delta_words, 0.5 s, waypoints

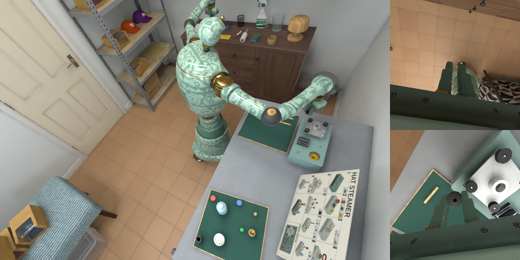R 486 927 676, 0 100 0, 41 0 -91, 24. L -1 839 1732, -1 100 0, 85 1 -53, 11. Base. Camera 1072, -16 81 56, 98 19 0

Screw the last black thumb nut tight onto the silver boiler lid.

R right 35 up 16 near 118 ccw 32 close 6 L right 0 B500500500
